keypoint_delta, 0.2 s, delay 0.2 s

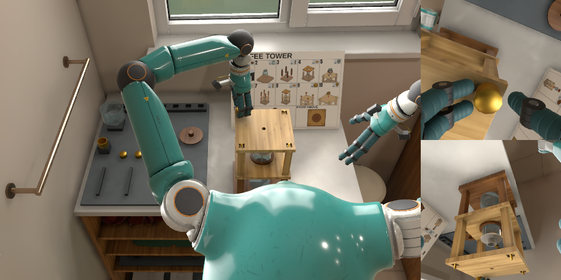R 354 839 764, -51 84 19, -35 0 -94, 126, tips 0 -75 146, 12 74 147, -12 74 147. L 58 863 926, 1 100 1, -29 0 96, 33, tips 0 25 145, 12 -24 146, -12 -24 146. Base. Camera 1971, -3 74 68, 100 4 0

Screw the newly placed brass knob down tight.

R500500500 L500500498468500465529500536t500500500i500500500m500500500 B500500500
